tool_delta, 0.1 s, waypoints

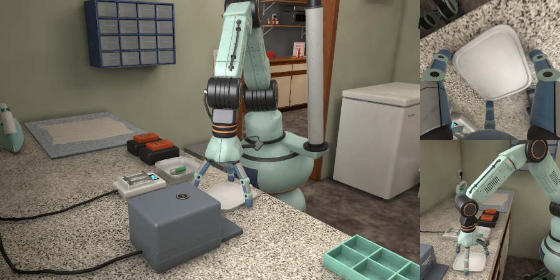R 36 383 786, 1 100 1, -28 1 -96, 142, tips 0 -82 147, 71 41 146, -71 41 146. Camera 399, 0 30 95, 100 0 0

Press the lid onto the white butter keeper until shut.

R500500506500499499495t500508501i497498502m504498502
